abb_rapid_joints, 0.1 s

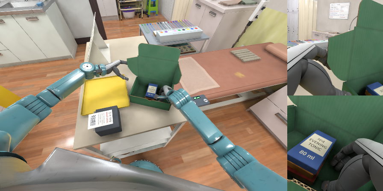R joints 36 11 -47 94 7 -66 61, 531 -6 19, 6 33 -94, 100 -6 4, 37, tips 15 20 124, 21 73 125, 5 71 124. L joints 44 42 -41 72 123 -37 -24, 602 201 118, 5 -82 -57, -95 15 -29, 67, tips 15 -7 125, 21 -89 126, 4 -89 125. Torso joints 289. Base. Head 12 54. Camera 145 15 554, 58 12 -81, 21 -98 0
T_ROB_R: MoveAbsJ [35.5,11.3,-47.5,93.9,6.5,-66.1,60.6], vmax, fine, tool0;
T_ROB_R: g_MoveTo 36.8;
T_ROB_R: Set_thumb [15.3,19.9,124.2];
T_ROB_R: Set_index [21.1,72.9,125.4];
T_ROB_R: Set_middle [4.7,70.6,123.8];
T_ROB_L: MoveAbsJ [44.4,42.4,-40.6,71.6,123.4,-37.5,-23.8], vmax, fine, tool0;
T_ROB_L: g_MoveTo 67.1;
T_ROB_L: Set_thumb [15.2,-6.8,124.6];
T_ROB_L: Set_index [21.1,-88.8,125.7];
T_ROB_L: Set_middle [4.0,-89.0,125.3];
Set_torso [288.5];
Set_base [0.0,0.0,0.0];
Set_head [11.9,54.1];

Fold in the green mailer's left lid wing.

T_ROB_R: MoveAbsJ [35.2,11.0,-47.9,92.3,6.2,-65.4,60.7], vmax, fine, tool0;
T_ROB_R: g_MoveTo 37.8;
T_ROB_R: Set_thumb [15.1,20.1,124.3];
T_ROB_R: Set_index [20.9,73.7,125.4];
T_ROB_R: Set_middle [3.7,74.1,125.8];
T_ROB_L: MoveAbsJ [43.3,43.6,-40.4,74.0,123.3,-36.6,-22.9], vmax, fine, tool0;
T_ROB_L: g_MoveTo 66.1;
T_ROB_L: Set_thumb [15.2,-7.9,124.5];
T_ROB_L: Set_index [21.1,-88.1,125.7];
T_ROB_L: Set_middle [4.0,-88.3,125.3];
Set_torso [287.7];
Set_base [0.1,0.0,0.0];
